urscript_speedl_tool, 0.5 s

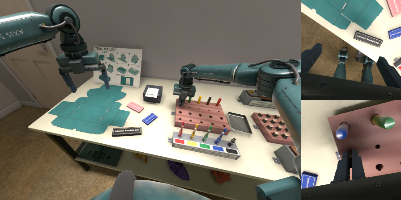R 184 443 503, 0 100 0, 98 0 -20, 6. L -226 232 357, 0 100 0, 98 0 19, 110. Base. Camera 513, 0 64 77, 100 0 0

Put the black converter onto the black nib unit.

speedl(in_tool([0.000, 0.000, -0.046, 0.00, 0.00, 0.00]), a=5) # right
rq_move(255) # right
speedl(in_tool([0.000, 0.000, 0.000, 0.00, 0.00, 0.00]), a=5) # left
rq_move(0) # left
set_base([0.000, 0.000, 0.000])
